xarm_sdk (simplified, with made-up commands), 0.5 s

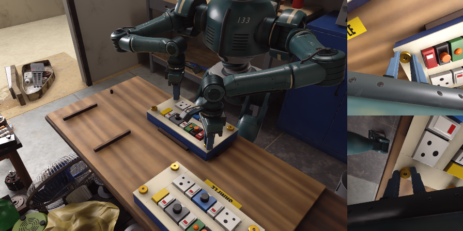R 319 -99 73, 0 1 -100, 91 42 0, 24. L 491 147 71, 0 1 -100, -73 -69 -1, 23. Base. Camera 1070 424 672, -64 -46 -61, -58 81 0
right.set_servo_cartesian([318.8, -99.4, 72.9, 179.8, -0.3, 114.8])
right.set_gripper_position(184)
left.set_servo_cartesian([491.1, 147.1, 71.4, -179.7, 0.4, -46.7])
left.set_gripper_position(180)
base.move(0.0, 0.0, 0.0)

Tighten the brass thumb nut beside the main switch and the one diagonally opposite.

right.set_servo_cartesian([318.8, -99.4, 71.9, 179.7, -0.3, 114.3])
right.set_gripper_position(261)
left.set_servo_cartesian([491.8, 147.5, 71.4, -179.3, 0.4, -46.9])
left.set_gripper_position(257)
